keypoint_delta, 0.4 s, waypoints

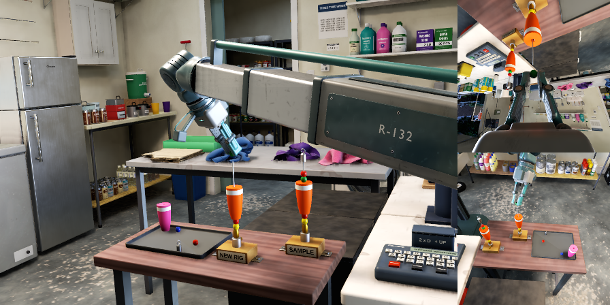R -2 168 1082, 45 82 36, -62 0 78, 13. Camera 1229, -1 16 99, 100 5 0

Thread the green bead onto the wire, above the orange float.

R501519500497501503502501496
